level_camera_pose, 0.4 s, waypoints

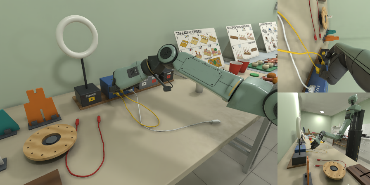R -84 303 625, -38 67 64, -88 -5 -47, 0, tips 23 42 128, 24 68 130, 8 54 76, -13 52 67. Camera 378, 0 45 89, 100 1 0
R479576406462567564412495453000t500500500i500500500m500500500r500500500

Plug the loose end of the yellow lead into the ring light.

R458576395455567560418495444000t502511495i502490495r500499501
